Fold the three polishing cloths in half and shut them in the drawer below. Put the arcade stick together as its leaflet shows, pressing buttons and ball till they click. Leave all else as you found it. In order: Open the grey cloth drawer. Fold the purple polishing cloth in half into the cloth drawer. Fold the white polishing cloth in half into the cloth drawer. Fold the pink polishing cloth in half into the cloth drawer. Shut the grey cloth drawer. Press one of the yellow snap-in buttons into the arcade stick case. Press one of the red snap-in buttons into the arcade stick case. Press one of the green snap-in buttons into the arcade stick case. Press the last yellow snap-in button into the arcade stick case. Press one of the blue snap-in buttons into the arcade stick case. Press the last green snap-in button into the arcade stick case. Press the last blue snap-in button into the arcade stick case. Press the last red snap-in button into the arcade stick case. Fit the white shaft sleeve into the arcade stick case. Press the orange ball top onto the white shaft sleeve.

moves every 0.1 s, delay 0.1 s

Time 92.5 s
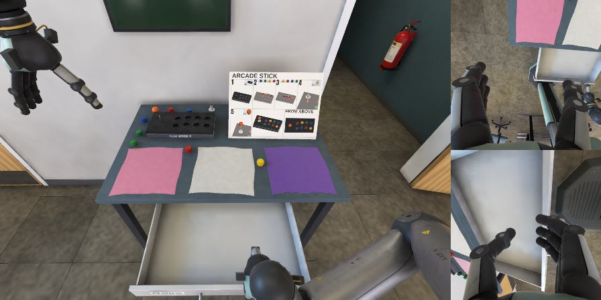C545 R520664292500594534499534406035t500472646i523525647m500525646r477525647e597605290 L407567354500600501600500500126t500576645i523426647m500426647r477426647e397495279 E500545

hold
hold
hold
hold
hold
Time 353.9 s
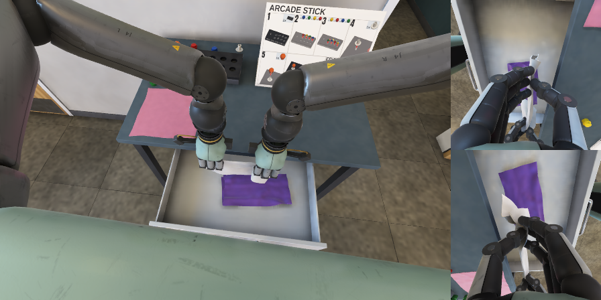C560 R529646315500600500486500401000t500492645i523497645m500509649r477496645e593539306 L492643321501600500515500599000t500516643i523505644m500500646r477505644e426540329 E508560

R501504500 L500504500
R500500499500501500500
R500499499
hold
hold
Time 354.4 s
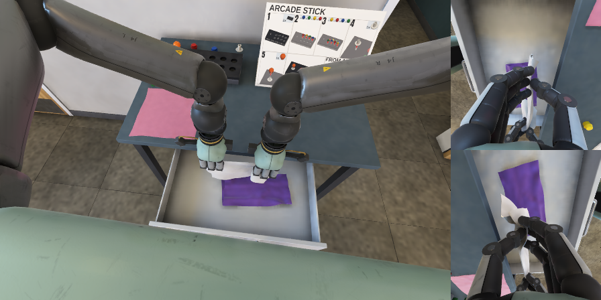C560 R529649316500600500485500401000t500492645i523497645m500509649r477496645e593541306 L492646321501600500515500599000t500516643i523505644m500500646r477505644e426541329 E508560

L500500499
hold
hold
hold
hold
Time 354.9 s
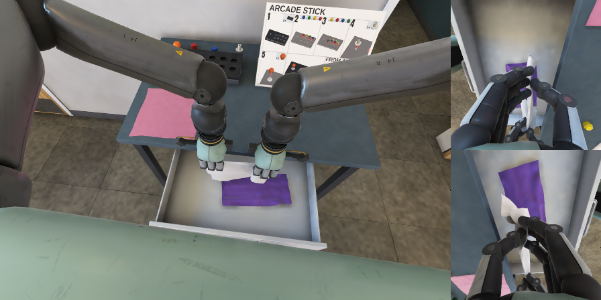C560 R529649316500600500485500401000t500492645i523497645m500509649r477496645e593541306 L492646321501600500515499599000t500516643i523505644m500500646r477505644e426542329 E508560

hold
hold
hold
hold
hold
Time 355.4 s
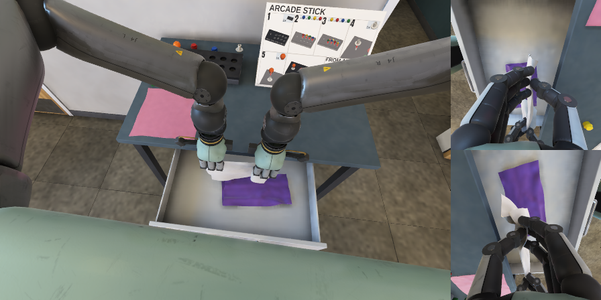C560 R529649316500600500485500401000t500492645i523497645m500509649r477496645e593541306 L492646321501600500515499599000t500516643i523505644m500500646r477505644e426542329 E508560

hold
hold
hold
hold
hold
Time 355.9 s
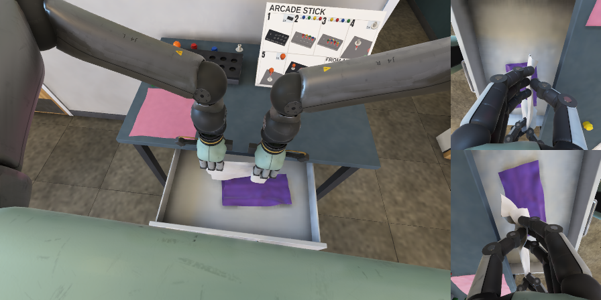C560 R529649316500600500485500401000t500492645i523497645m500509649r477496645e593541306 L492646321501600500515499599000t500516643i523505644m500500646r477505644e426542329 E508560

hold
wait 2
R500500503 L500500503
R501502507 L501502507
R501503510 L502503511
R501503512 L502504513
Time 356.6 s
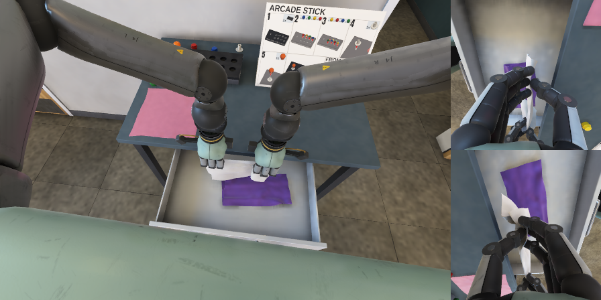C560 R529649318500600500485500401000t500492645i523497645m500509649r477496645e593542306 L492647324501600500515500599000t500516643i523505644m500500646r477505644e426542329 E508560

R502504514 L502505515
R503505516 L502506517
R502505518 L502506519e507501501
R502505518 L502506520
R503505518 L503506519
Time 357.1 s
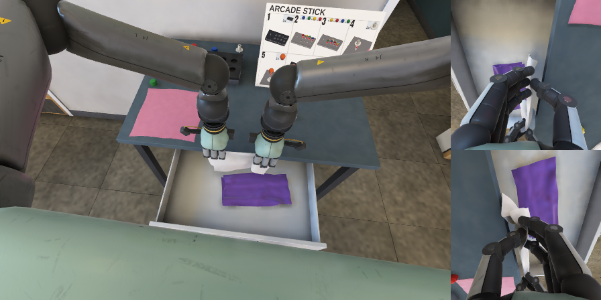C560 R530653327500600500485500401000t500492645i523497645m500509649r477496645e591544307 L493650334501600500515500599000t500516643i523505644m500500646r477505644e428544329 E508560

R503505518 L503506519
R502504518 L503505519
R502505517 L502506519
R503505517 L502506519
R503506518 L503506519
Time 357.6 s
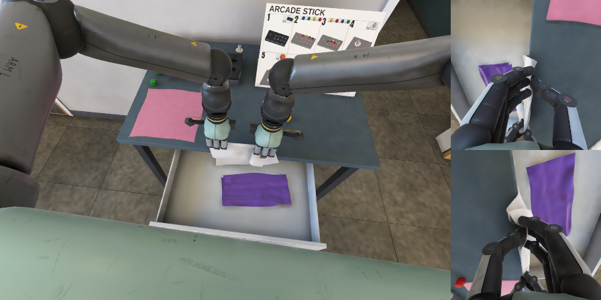C560 R532657338500600500485500401000t500492645i523497645m500509649r477496645e588546308 L495655346501600500515500599000t500516643i523505644m500500646r477505644e432546330 E508560

R503506518 L503506519
R503505518 L502506519
R503504518 L502505519
R502504517 L503505519
R502503517 L503504519
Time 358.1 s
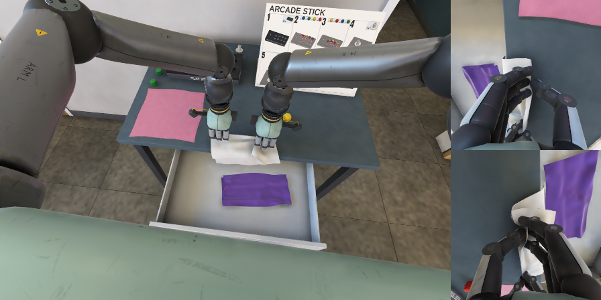C560 R534660348500600500485500401000t500492645i523497645m500509649r477496645e585548309 L497658356500600500515500599000t500516643i523505644m500500646r477505644e437549330 E508560

R502502517 L502503519
R502502515 L502502517
R502501513 L501501514
R501500510 L501501510
R501500507 L501501507
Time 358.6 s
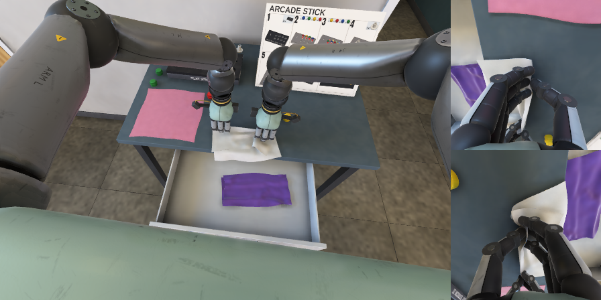C560 R535661356500600500485500401000t500492645i523497645m500509649r477496645e580550310 L498660365501600500515500599000t500516643i523505644m500500646r477505644e442551330 E508560

L500500504
R500499500
hold
hold
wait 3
R500500496
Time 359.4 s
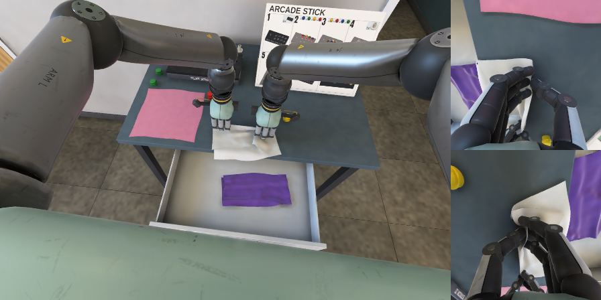C560 R535661358500600500485500401000t500492645i523497645m500509649r477496645e578551311 L498660367501600500515500599000t500516643i523505644m500500646r477505644e444551330 E508560

R499500494 L500500499
R498500491 L500500500
R498500490 L500500501
R499500489e501497500 L500500501
R498500489e500498501 L500500500
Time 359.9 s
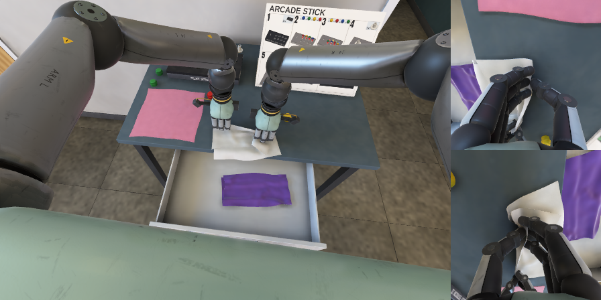C560 R534662354500600500485500401000t500492645i523497644m500509649r477496645e580551310 L498661368501600500515500599000t500516643i523505644m500500646r477505644e444552330 E508560

R498500489 L500500501
R498501489 L500500501t500496498
R499500490 L499500501
R500500491 L499500501
hold
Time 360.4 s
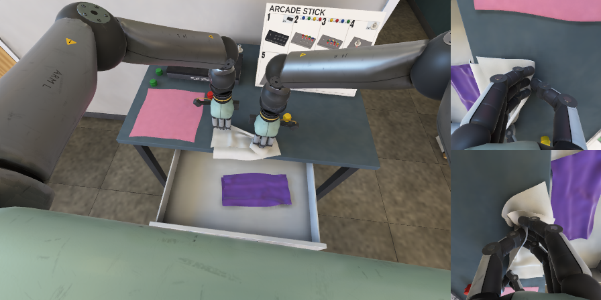C560 R533662349500600500485500401000t500492645i523497644m500509649r477496645e582550310 L499661369501600500515500599000t500516643i523505644m500500646r477503645e445552330 E508560

R500499497
hold
hold
R502500501
R502499504
R502499507
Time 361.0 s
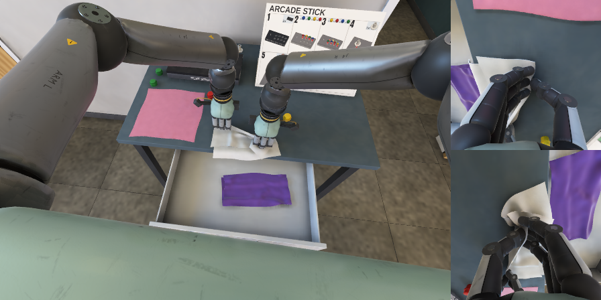C560 R533662350500600500485500401000t500492645i523497644m500509649r477496645e582550310 L499661369501600500515500599000t500516643i523505644m500500646r477503645e446552330 E508560

R503499509
R503499510
R502498511
R502498511
R502498510
